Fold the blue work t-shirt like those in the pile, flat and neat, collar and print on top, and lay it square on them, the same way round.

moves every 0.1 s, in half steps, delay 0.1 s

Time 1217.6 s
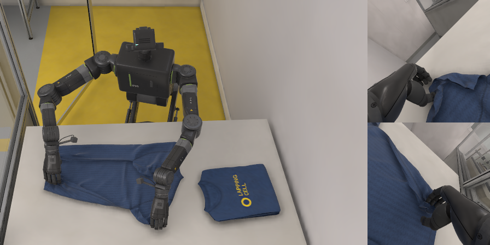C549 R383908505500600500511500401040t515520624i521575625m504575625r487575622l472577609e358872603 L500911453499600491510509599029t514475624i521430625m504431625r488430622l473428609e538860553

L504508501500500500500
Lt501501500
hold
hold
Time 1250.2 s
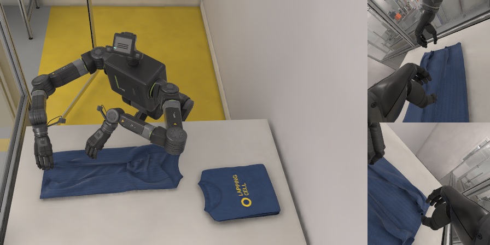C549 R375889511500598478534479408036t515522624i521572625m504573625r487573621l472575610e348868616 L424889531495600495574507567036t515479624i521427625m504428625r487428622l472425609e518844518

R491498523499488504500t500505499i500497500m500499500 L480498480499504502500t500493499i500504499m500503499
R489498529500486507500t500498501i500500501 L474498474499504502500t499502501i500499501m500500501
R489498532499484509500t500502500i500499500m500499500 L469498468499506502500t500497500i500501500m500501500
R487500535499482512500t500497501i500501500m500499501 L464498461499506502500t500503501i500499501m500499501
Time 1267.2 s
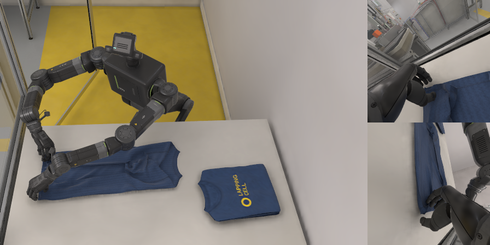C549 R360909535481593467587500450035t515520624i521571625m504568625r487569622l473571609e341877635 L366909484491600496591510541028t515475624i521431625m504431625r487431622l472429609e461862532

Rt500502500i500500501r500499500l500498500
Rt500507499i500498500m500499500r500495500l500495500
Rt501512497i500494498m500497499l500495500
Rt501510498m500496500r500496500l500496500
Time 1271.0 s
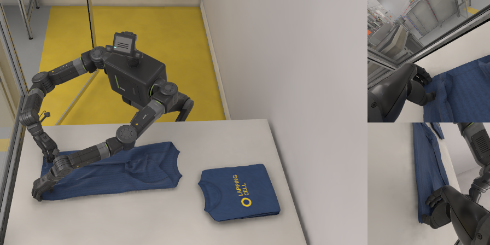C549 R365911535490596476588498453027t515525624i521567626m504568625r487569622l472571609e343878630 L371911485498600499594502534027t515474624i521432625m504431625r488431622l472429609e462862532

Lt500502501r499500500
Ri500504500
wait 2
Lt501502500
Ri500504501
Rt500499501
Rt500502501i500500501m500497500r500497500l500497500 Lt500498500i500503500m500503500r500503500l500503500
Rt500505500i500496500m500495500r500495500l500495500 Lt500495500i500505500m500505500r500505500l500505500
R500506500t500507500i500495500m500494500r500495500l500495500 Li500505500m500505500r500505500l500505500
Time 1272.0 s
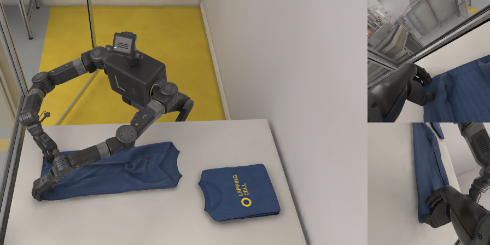C549 R365911535489596476588498453026t515526625i521568625m504567626r487567622l472569609e343878630 L371911485499600499594502534025t515474624i521433625m504433625r487433622l472431609e461862532

R500506500t501507500i500495500m500494500r500495500l500494500 Lt500495500i500505500m500505500r500505500l500505500
Rt501506500i500495500m500494500r500495500l500494500 L502508501t500495500i500506500m500505500r500505500l500505500
Rt501506500i500494500m500494500r500495500l500494500 L502506501t500495500i500506500m500505500r500505500l500505500
Rt501507500i500494500m500494500r500495500l500494500 Lt500494500i500506500m500505500r500505500l500505500
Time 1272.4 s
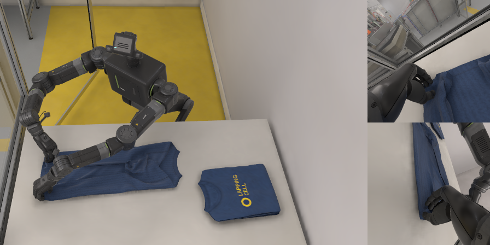C549 R365910535490596475588498453013t514533625i521563626m504559626r487560622l472562609e343878630 L372911485499600500594501534016t515470625i521440626m504439626r487440622l472437609e462862532

R499508502t501507499i500493499m500494499r500495500l500494500 Lt500499500i500507500m500506500r500505500l500505500
Rt501508499i500493499m500494499r500495500l501494500 Lt500500499i500507499m500506499r500505500l500505500
Rt500508500m500495500r500495500l501494500 Li500508499m500506500r500505500l500505500
Rt500506500i501499500m500495501r500494500l500494500 Li500507499m500505500r500505500l500505500
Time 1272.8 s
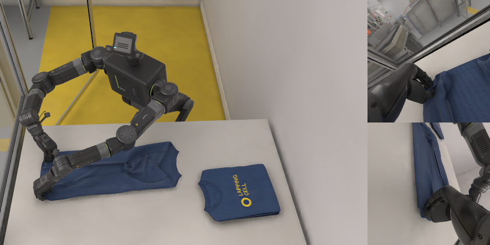C549 R365910535490596475588498453000t515540625i520558626m504552625r487554622l472554610e343878630 L371911485498600499594502534008t515470625i521447626m504446625r487446622l472444609e462862532

Rt501507499m500495500r500494500 Li500506498m500505500r500505500l500505500
Rt502516494i500490497m501494497 L503508502t501497499i499502499m500501499r500505500l500505500
R500508503t503529488i499482494m501491495 Lt502485496i499507497m500502498
Rt504535482i498478491m501490494 Lt503473491i498513495m500505497
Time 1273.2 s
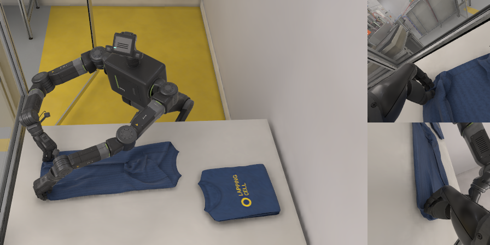C549 R365910535490596475588498453000t516548624i521555625m504548626r487548622l472549610e343878630 L371911485498600499594502534003t514469624i521451625m504451625r487452622l472450609e462862532

Rt504531483 Lt504467486i498517492m500507496
Rt505530484i497479491 Li499518492m501508496
Rt505524486 L503508500t505468485i500519491m501509496
Rt505518489i497485493m501496498 Lt505467485
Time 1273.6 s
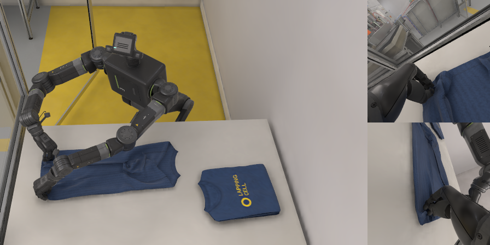C549 R365911535490596475588498453000t513561619i522550624m504542622r487547622l472549610e343878630 L371911485498600499594502534000t514466624i520452625m504451625r487453622l472451609e462862532

Lm501509496
Ri498484493 Lt505466485m502509496
hold
Lm502510495
Rt506519489 Lt505466484i498519490
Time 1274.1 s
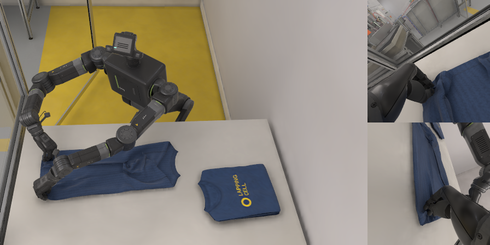C549 R365911535490596475588498453000t513561619i522550625m504541622r487547622l472549610e343878630 L371911485498600499594502534000t514466624i520452625m503452625r487453622l472451609e462862532

hold
Lt505466484
hold
Li497520490
hold
R499508502
hold
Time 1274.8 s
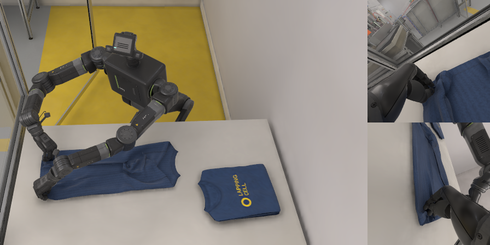C549 R365911534490596475588498453000t513561619i522549625m504541622r487547622l472549610e343878630 L371911485498600499594502534000t515465624i521451625m502453625r487453622l472451609e462862532

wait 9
R499502504 L504502501
R499496504 L504496501
R501486506 L506484502499500502500
R505474506502500501500 L508472503498500503500
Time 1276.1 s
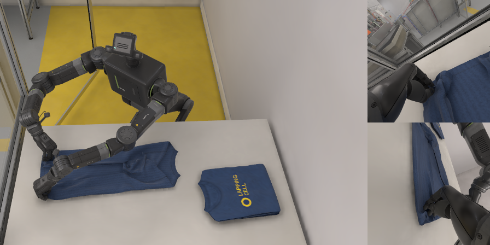C549 R365910535490597476588498453000t513561619i522550625m504541622r487547622l472549610e343878630 L371911485499600499594502534000t515464624i521451625m502453625r487453622l472451609e462862532

R508460506 L510458503498500506500
R511452505 L513452502
R513450507502498501500 L516450502499500504500
R515452506503496500500 L518452503499502504500
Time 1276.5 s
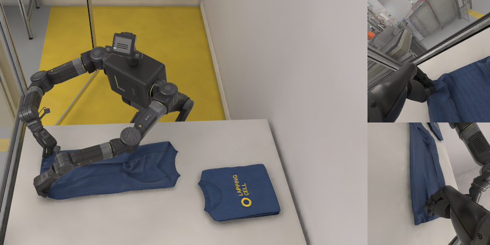C549 R366903536489597476588499453000t513561619i522550625m504541622r487547622l472549610e342875630 L373903485496600498594505534000t515462623i521450625m504459622r487453622l472451609e467860528

R516454505503494500500t502482505i499502500m500509503r500504500l501504500 L518452503498502506500
R519456504503494502500 L520452502498502506500
R518460503i499501501 L519458504
R516466505502496501500t502502498i499491497m499505502 L518468503500502503500
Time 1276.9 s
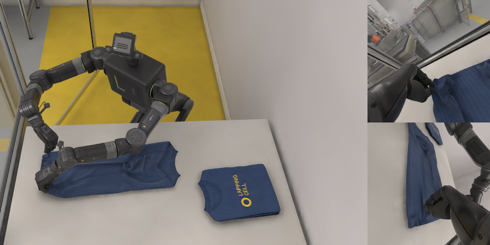C549 R369894537489597478590500457000t514558619i522551625m505541620r487551622l473553610e342871627 L376894485492600497594509533000t515462623i521450625m504459622r487453622l472451609e473857525

R513474502t501498500i500494498m499507503 L513476502
R510482503t500489503i500500501m498510504 L510482503499502502500
Rt499489505 L506490502499500502500
Rt499489505i500501501
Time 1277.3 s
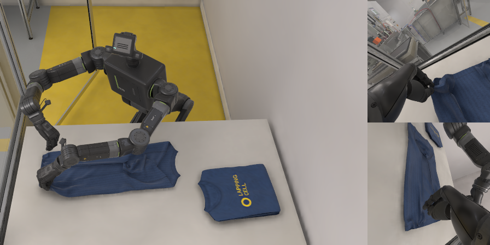C549 R371890537489597478591501458000t514557618i523550625m505541619r487551622l473553610e343868626 L378890485491600497594510532000t515462623i521450625m504459622r487453622l472451609e477856524

R502498501t499489504
hold
Rt498487504i501500500m498510505 L503498502
Rt498489504
